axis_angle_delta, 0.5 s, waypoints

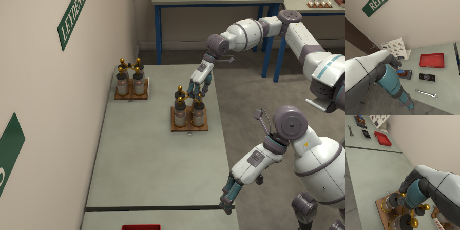R 382 -652 198, 0 0 -100, 100 1 0, 15, tips 22 40 152, 29 74 154, 5 76 154. L 777 -31 401, 0 0 -100, -100 0 0, 119, tips 22 14 152, 30 -130 154, 6 -130 154. Base. Camera 1322 352 1243, -46 -60 -65, -79 62 -1

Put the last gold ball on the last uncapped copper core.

right position: 0.1 0.1 -1.1; gripper: 0.1; thumb: 0.0 1.1 -0.3; index: 0.0 -0.5 -0.2; middle: 0.1 -0.7 -0.3
left position: 0.0 0.0 0.0
base: 0.0 0.0 0.0
